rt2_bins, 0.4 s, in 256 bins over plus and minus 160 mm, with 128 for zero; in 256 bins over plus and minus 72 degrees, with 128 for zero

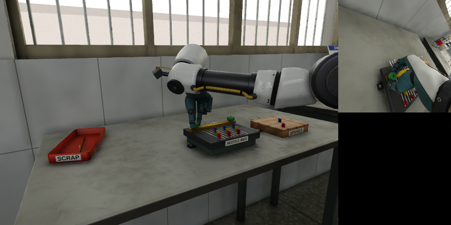R 493 -310 73, 0 0 -100, 19 -98 0, 29, tips 16 24 124, 24 69 125, 5 69 125, -10 41 58, -22 40 52. Base. Camera 238 292 267, 49 -84 -23, -87 -49 -4

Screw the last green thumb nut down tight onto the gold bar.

0 128 128 128 128 128 212 173 127 127 128 128 128 128 129 129 128 128 128 131 128 128 128 128 128 128
